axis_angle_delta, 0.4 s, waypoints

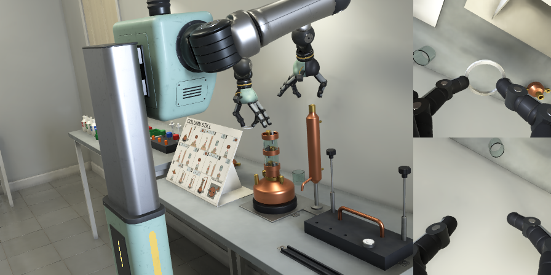R 628 14 381, 29 23 -93, -55 83 3, 57, tips 0 -39 145, 23 102 129, 0 37 147, -23 102 129. L 513 245 262, 0 -1 -100, -39 92 -1, 30, tips 0 26 144, 23 -87 141, 0 -23 146, -23 -84 143. Base. Camera -519 -1119 674, 50 83 -26, 83 -54 -11

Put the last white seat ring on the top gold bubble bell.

right position: 0.0 0.0 0.0; rotation: -0.31 -0.64 0.71 0.2; gripper: 5.8; thumb: 0.0 0.0 0.1; index: 0.0 0.0 0.1; middle: 0.0 0.0 0.0; ring: 0.0 0.0 0.0
left position: -1.2 -1.4 8.0; rotation: 0.01 -0.01 -1.00 32.6; gripper: 1.6; thumb: 0.0 -0.8 -0.3; index: 0.0 0.4 0.2; middle: 0.0 1.2 -0.4; ring: 0.0 0.3 0.1
base: 0.0 0.0 0.0
